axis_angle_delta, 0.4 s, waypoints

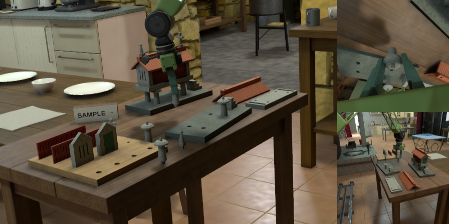R 843 -229 80, -13 0 -99, -4 -100 0, 39. Base. Camera 906 1613 548, -2 -96 -28, -100 4 -8

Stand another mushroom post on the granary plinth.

position: -8.7 2.8 -0.2; rotation: 0.30 0.95 -0.08 0.4; gripper: 2.9
base: 0.0 0.0 0.0
